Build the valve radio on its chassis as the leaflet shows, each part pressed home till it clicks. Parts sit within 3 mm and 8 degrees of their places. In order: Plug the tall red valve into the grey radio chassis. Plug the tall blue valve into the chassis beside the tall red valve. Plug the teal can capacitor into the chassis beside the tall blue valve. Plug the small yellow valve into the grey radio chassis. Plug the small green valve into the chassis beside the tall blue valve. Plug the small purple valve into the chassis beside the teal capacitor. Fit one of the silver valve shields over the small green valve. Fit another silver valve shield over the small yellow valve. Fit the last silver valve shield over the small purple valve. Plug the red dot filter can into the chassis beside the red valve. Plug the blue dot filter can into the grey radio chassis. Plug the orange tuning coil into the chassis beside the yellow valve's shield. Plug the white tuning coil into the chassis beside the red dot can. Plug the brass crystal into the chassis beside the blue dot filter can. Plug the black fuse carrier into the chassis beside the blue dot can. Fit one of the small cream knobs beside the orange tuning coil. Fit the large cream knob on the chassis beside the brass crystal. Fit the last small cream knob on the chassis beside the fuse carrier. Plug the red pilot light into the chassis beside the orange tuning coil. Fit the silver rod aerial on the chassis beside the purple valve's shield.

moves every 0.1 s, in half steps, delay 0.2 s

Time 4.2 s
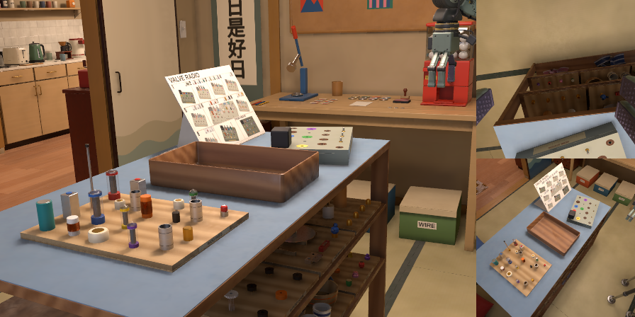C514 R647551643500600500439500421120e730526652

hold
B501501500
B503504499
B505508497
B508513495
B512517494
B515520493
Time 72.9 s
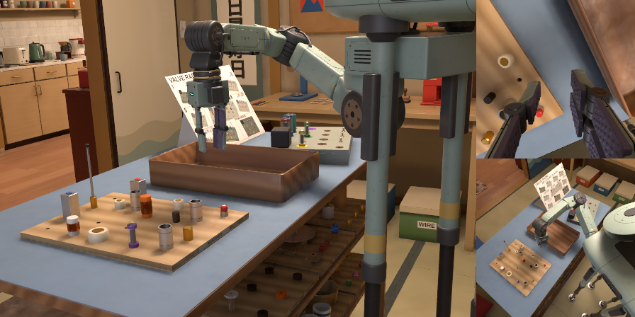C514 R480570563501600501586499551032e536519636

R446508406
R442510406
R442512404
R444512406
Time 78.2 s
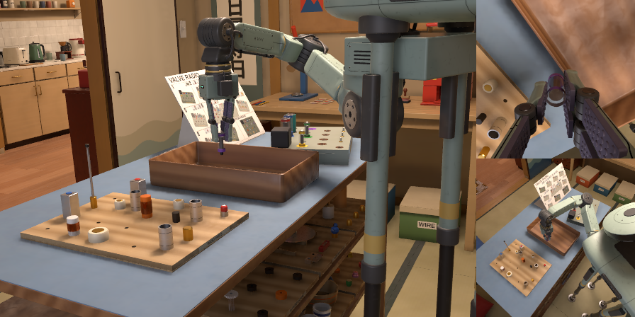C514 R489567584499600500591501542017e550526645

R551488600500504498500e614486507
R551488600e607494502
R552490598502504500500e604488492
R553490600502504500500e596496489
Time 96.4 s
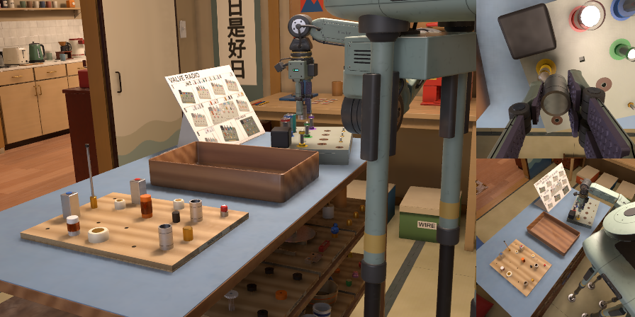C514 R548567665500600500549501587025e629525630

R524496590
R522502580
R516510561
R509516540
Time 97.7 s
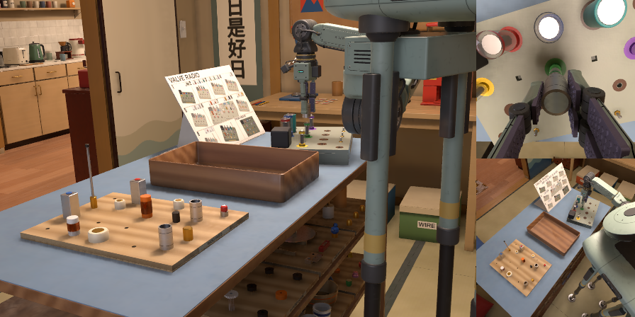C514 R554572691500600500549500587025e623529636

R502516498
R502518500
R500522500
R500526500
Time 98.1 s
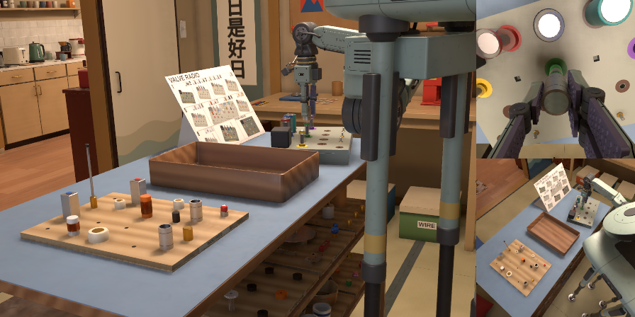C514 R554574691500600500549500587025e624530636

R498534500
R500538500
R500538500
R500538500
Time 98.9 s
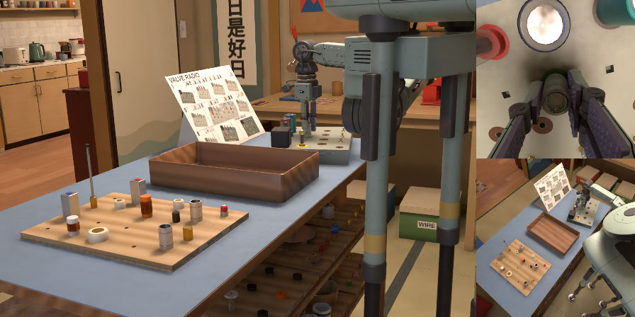C514 R554588691500600500549500587025e626537637

hold
R500504500
R500500500
R500498500
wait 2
R500498500500500500514
hold
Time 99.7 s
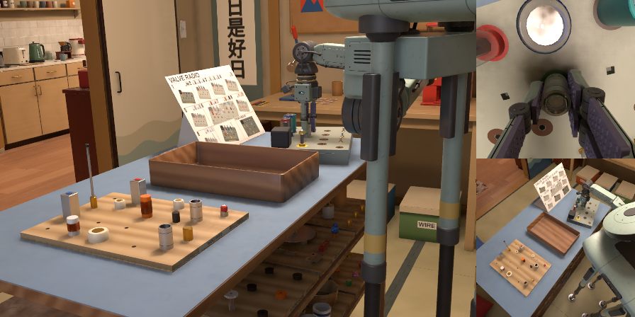C514 R554588691500600500549500587025e626537637

hold
hold
hold
hold
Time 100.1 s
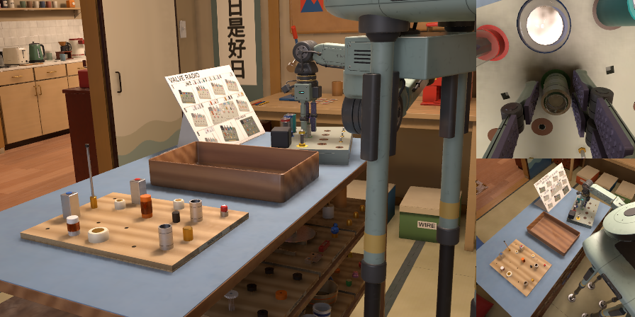C514 R554588691500600500549500587039e626537637

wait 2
R500474500
R498448500
R493442491
R487450476500500500503
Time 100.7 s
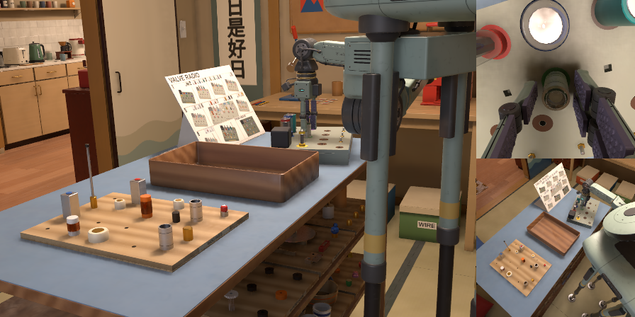C514 R554584691500600500549500587039e626536636

R476460452500500500503
R465464429
R455472413
R450482405
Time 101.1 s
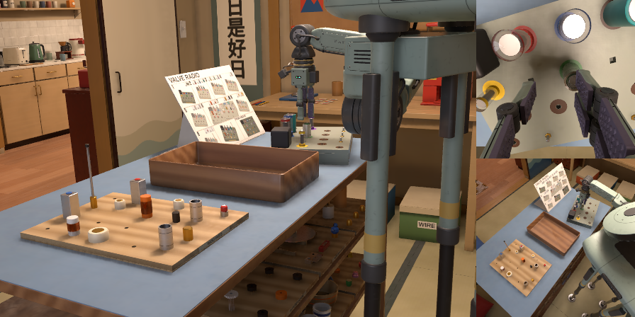C514 R550574684500600501549500587042e625530635

R449490400
R450492403e485488504
R449496400
R448498402
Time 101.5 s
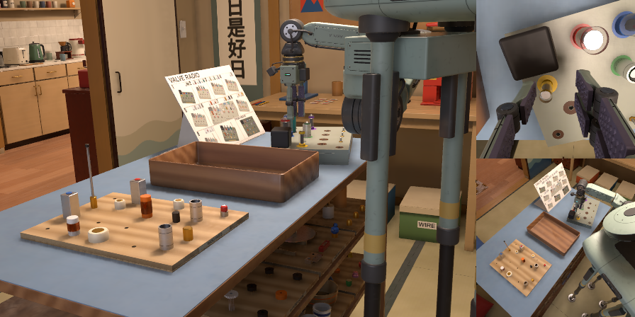C514 R540571663500600501549499587042e625525634

R449500400
R447502398
R448504402
R448504402e443504531
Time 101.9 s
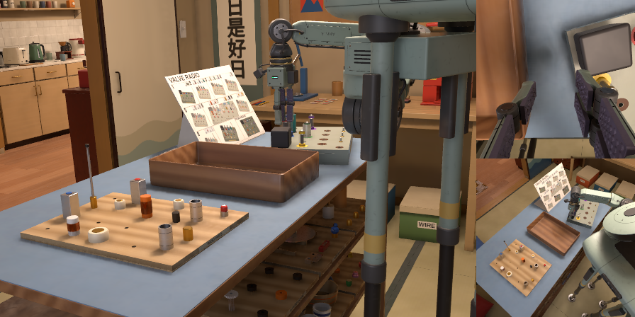C514 R529570642500600501549499587042e620521635

R449504400e435508534
R447508400e423510536
R449508400e413504531
R449508400e401512531
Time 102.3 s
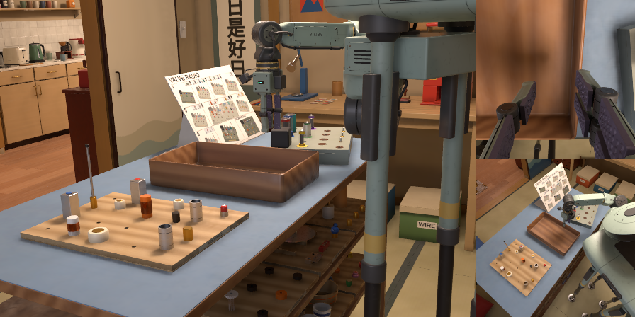C514 R518571621500600501549499587042e608519640

R449506400e392508524
R448508402e391496512
R447508400e380502506
R448508402e377506498
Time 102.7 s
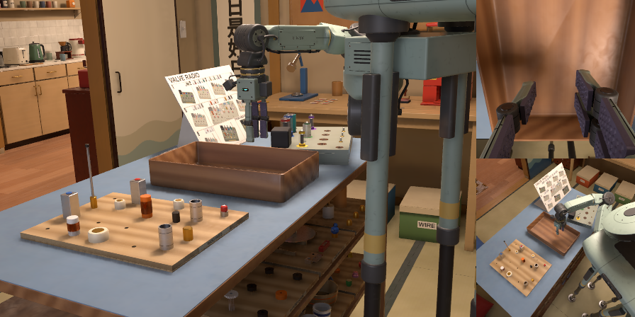C514 R508573600500600501549499587042e587520646

R449510400e370516491
R448510402e376506477
R448510402e379506468
R448512402e378514460
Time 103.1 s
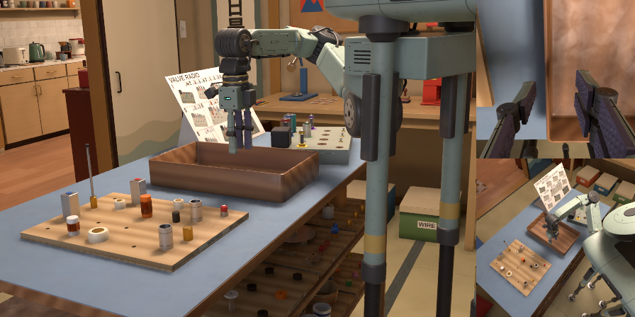C514 R497575578500600501549499587042e560521645

R449514400e386508449
R449514400e399494438
R450514403e402510436
R450518407e402530434
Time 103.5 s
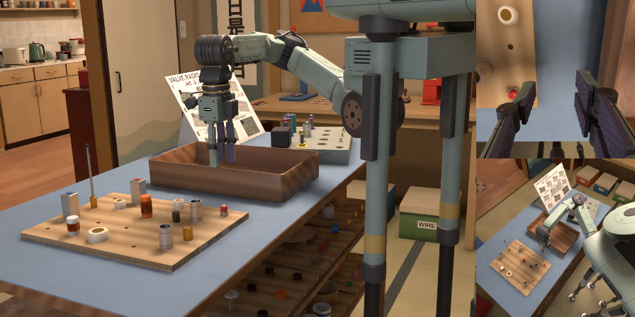C514 R486577557501600501549499587042e534522636

R451526411e414526432
R458532422
R474532450
R488530480
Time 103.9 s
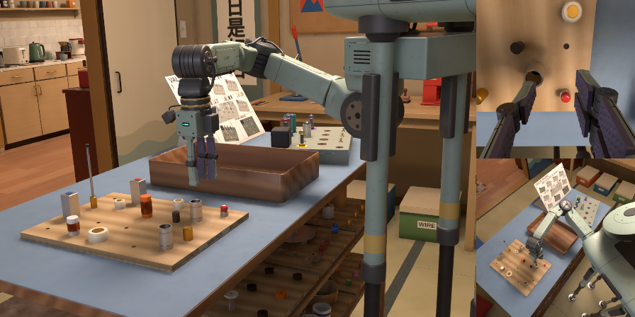C514 R475582537501600501549499587042e513525621

R496518497
hold
R498500502
hold
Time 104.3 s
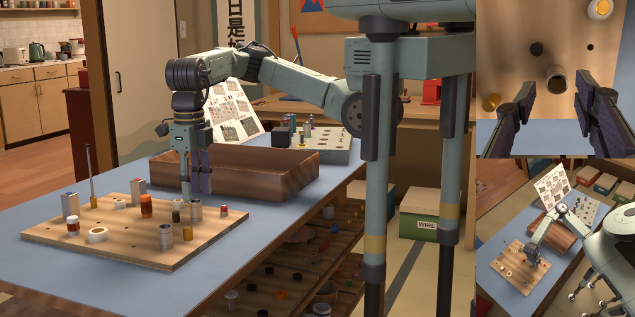C514 R473587533500600500549500587042e508527616

hold
hold
R502528500
R502554502500500500492
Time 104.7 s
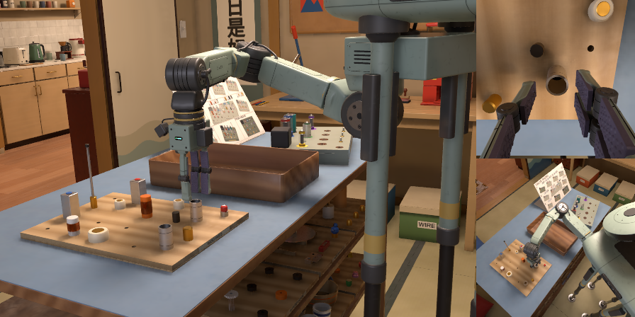C514 R473587533500600500549500587042e508527616

R502552500
R502532500
R500514500
hold
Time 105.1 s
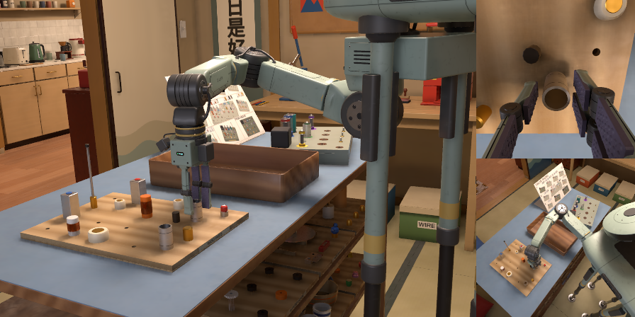C514 R473596533500600500549500587035e507531616

R500500500
R502500500500500500466
hold
R500500500
hold
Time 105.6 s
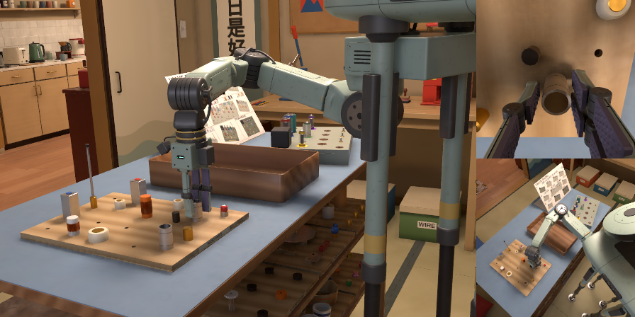C514 R473597533500600500549500587034e507531617

hold
hold
hold
hold
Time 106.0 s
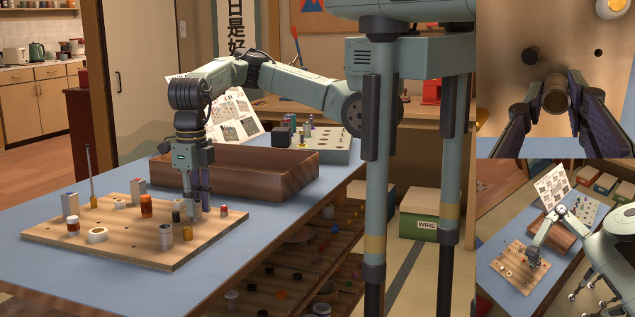C514 R473597533500600500549500587025e507531617

R500486500
R501472504
R511460522
R523458541
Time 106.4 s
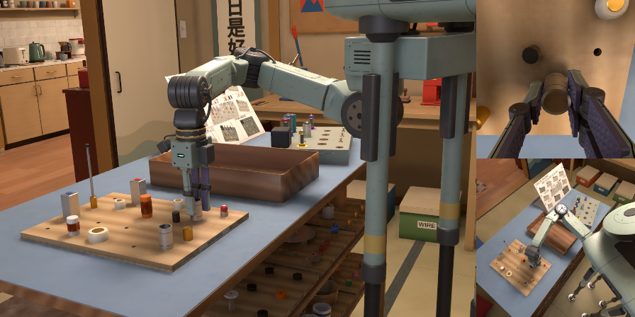C514 R473595533500600500549500587025e507531617

R540458566e557490558
R547464583e571498570
R552468592
R554472592
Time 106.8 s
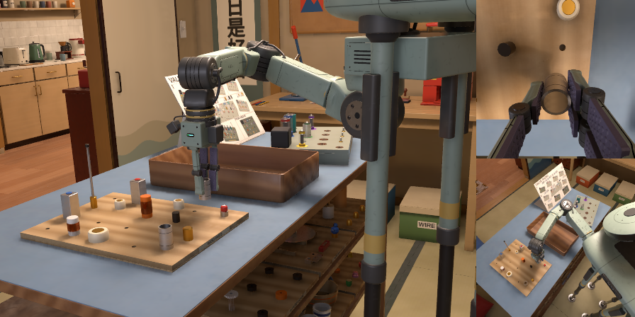C514 R480586543499600500549501587025e515527624

R554476592
R554478594
R552478594e602522552
R554480594
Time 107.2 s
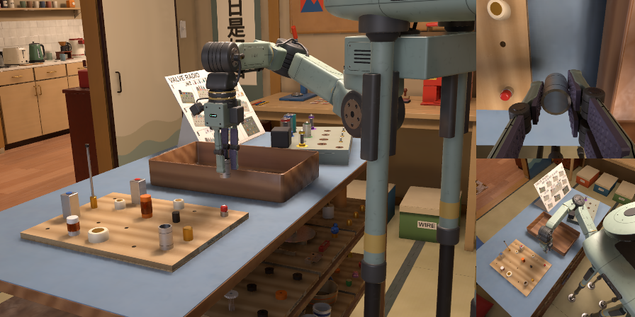C514 R491580563499600500549501587025e535528639

R556480596e621508534
R556480596e630492521
R554482596e634486510
R554482596e633488500
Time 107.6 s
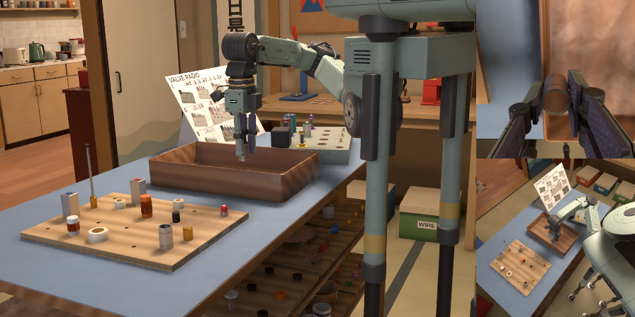C514 R502576583499600500549501587025e559531649

R554482594e629486489
R554482594e620490480
R556484596e613488471
R556484596e603492467
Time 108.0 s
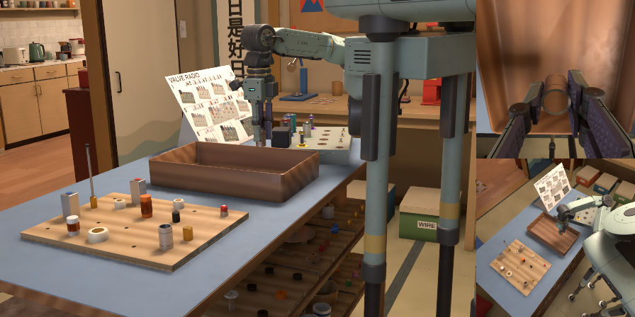C514 R514572604499600500549501587025e587529649

R554484594e594488462
R552486594e580488460
R554488594e567498465
R556488596e560490462
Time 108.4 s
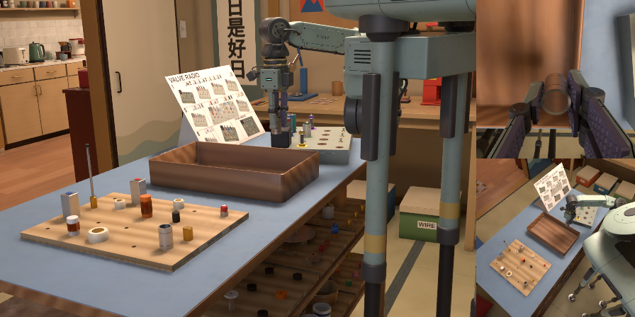C514 R526569624499600499549501587025e611528642

R556492596e549492466
R554494596e540498473
R552502592e532490472
R547510583e525492477
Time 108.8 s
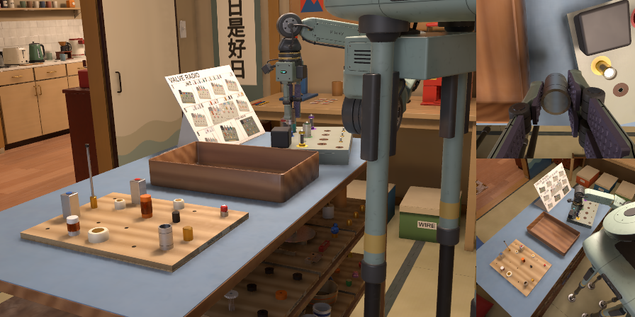C514 R538566644500600499549501587025e624527635

R531522557e515504490
R513532526
R503524506
R500508500
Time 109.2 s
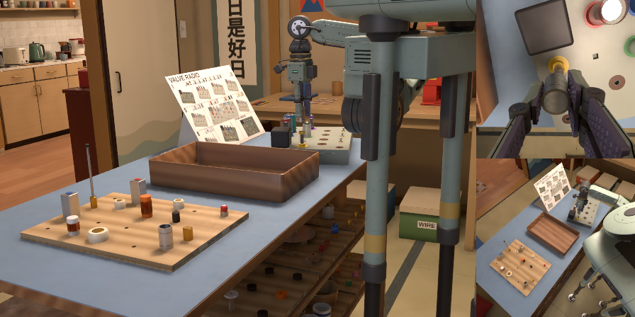C514 R546569659500600500549500587025e630527630

hold
hold
R500506500
R500512500
R500516498
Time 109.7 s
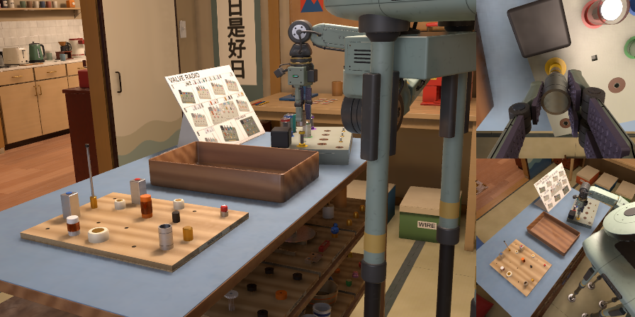C514 R546571659500600500549500587025e630528631

R500518498
R500524500
R500528500
R500534500
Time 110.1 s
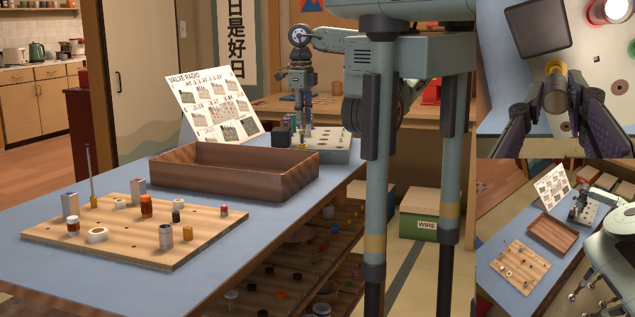C514 R546575659500600500549500587025e631529631

R500538500
R500540500
R498538500
R500532500
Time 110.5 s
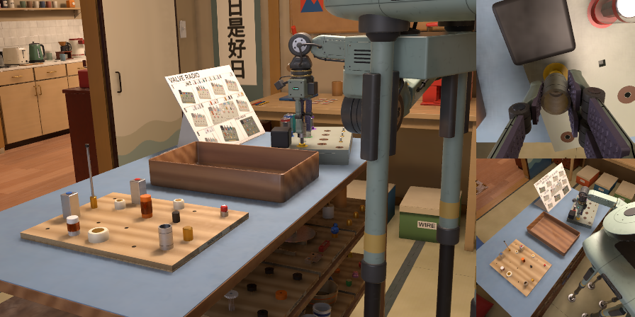C514 R547582659500600500549500587025e632533631

R500524500
R500514500
hold
hold
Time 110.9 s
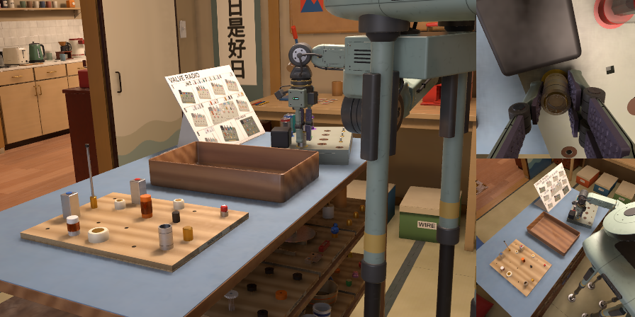C514 R546588659500600500549500587025e632536632

R500504500
R500500500
R498498500
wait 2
R500498500500500500514
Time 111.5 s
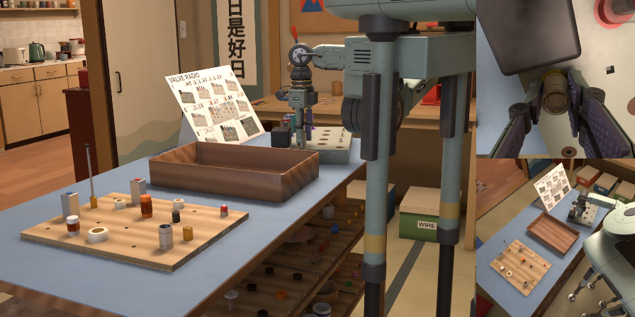C514 R546588659500600500549500587025e632536632

hold
hold
hold
hold
hold
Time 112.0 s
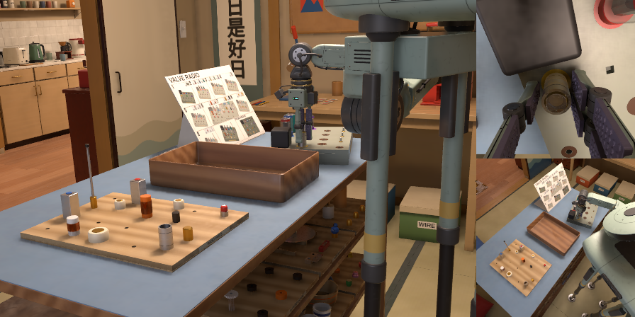C514 R546588659500600500549500587038e632535632

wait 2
R500474500
R498450500
R495444491
R489454478
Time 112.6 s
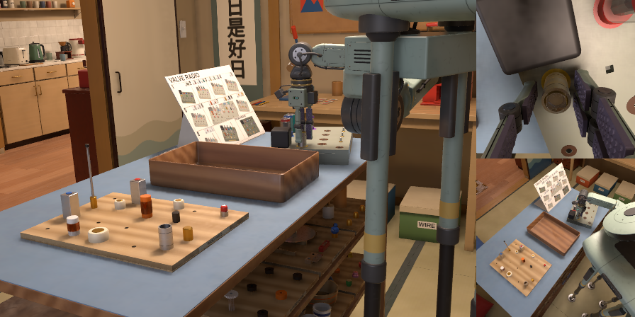C514 R546586659500600500549500587039e632535631

R476462456
R465466433498502500500
R457474416498504500500
R452480409500504500500
